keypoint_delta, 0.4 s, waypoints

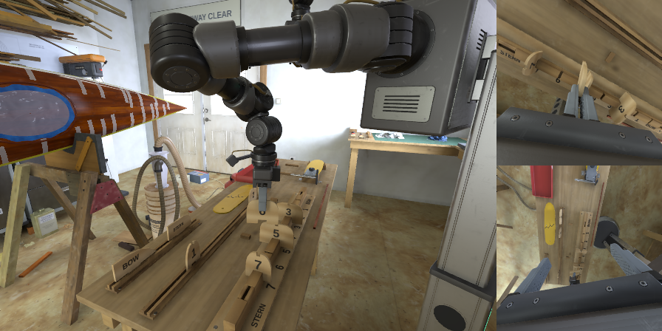R 193 -146 1013, 0 100 0, 100 0 -5, 110. L 41 293 616, 0 100 0, 12 0 99, 6. Base. Camera 455, 0 28 96, 100 0 0

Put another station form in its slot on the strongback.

R500500500 L514547445505499494495499507 B500500500
